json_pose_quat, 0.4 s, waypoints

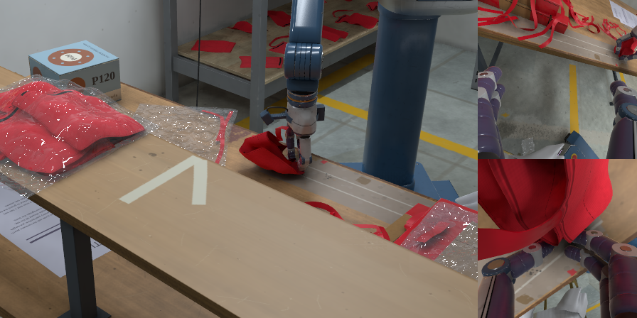R 592 -412 774, -6 4 -100, -99 -9 5, 13, tips 0 -12 141, 12 20 143, -12 16 144. L 640 38 913, 43 -70 -57, -66 -68 33, 126, tips 0 75 145, 12 -74 147, -12 -74 147. Camera 2009 -675 1598, -87 8 -49, 9 100 2
{"right": {"position": [0.592, -0.412, 0.774], "rotation": [0.006, 0.737, -0.676, -0.033], "gripper": 0.013, "thumb": [0.000, -0.012, 0.141], "index": [0.012, 0.020, 0.143], "middle": [-0.012, 0.016, 0.144]}, "left": {"position": [0.640, 0.038, 0.913], "rotation": [0.303, 0.846, -0.265, 0.350], "gripper": 0.126, "thumb": [0.000, 0.075, 0.145], "index": [0.012, -0.074, 0.147], "middle": [-0.012, -0.074, 0.147]}}

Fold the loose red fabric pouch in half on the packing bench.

{"right": {"position": [0.594, -0.412, 0.766], "rotation": [0.005, 0.738, -0.674, -0.038], "gripper": 0.045, "thumb": [0.000, -0.035, 0.147], "index": [0.012, 0.029, 0.148], "middle": [-0.012, 0.026, 0.147]}, "left": {"position": [0.641, 0.037, 0.911], "rotation": [0.303, 0.846, -0.265, 0.349]}}
